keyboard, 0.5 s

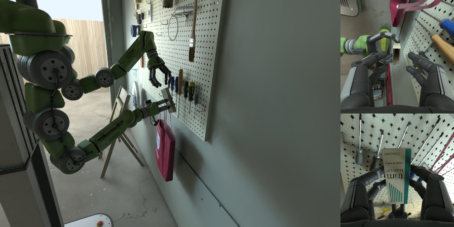R 6 322 956, 79 -17 58, -48 41 77, 44, tips 18 -30 146, 18 31 146, -18 31 146, -18 -30 146. L -33 221 986, 38 89 -25, 79 -17 59, 44, tips 18 30 147, 18 -30 147, -18 -30 147, -18 30 147. Camera 1468, 1 38 93, 100 -4 0

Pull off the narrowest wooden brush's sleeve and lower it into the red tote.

R> x15 L> d12 f28 s10 x16 thumb 0 -3 0 index 0 6 0 middle 0 6 0 ring 0 -6 0
